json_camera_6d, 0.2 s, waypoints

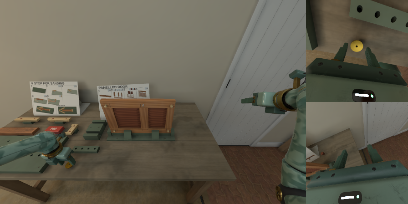R 442 1 448, 16 5 99, 98 13 -17, 62. L -475 337 567, 0 81 59, 100 0 0, 54. Base. Head 0 36. Camera 645, 0 -81 -59
{"right": {"position": [0.442, 0.001, 0.448], "rotation": [0.132, -0.991, 0.029, 0.978, 0.126, -0.166], "gripper": 0.062}, "left": {"position": [-0.475, 0.337, 0.567], "rotation": [-0.004, -0.591, 0.807, 1.000, -0.002, 0.003], "gripper": 0.054}, "base": [0.000, 0.000, 0.000], "head": [0.000, 0.629]}

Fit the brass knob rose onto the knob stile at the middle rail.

{"right": {"position": [0.442, 0.001, 0.448], "rotation": [0.132, -0.991, 0.029, 0.978, 0.126, -0.167], "gripper": 0.062}, "left": {"position": [-0.475, 0.347, 0.575], "rotation": [-0.004, -0.593, 0.805, 1.000, -0.002, 0.004], "gripper": 0.054}, "base": [0.000, 0.000, 0.000], "head": [-0.001, 0.629]}
